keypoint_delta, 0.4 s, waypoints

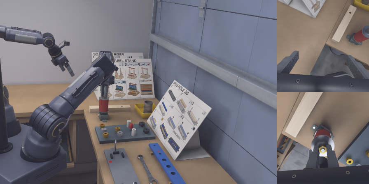R -157 591 1545, 0 100 0, 82 0 -57, 16. L -385 489 1614, 39 86 32, 63 0 -77, 110. Base. Camera 747, 3 34 94, 100 -7 0

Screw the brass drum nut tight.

R500500501528500498470500499 L500500500 B500500500
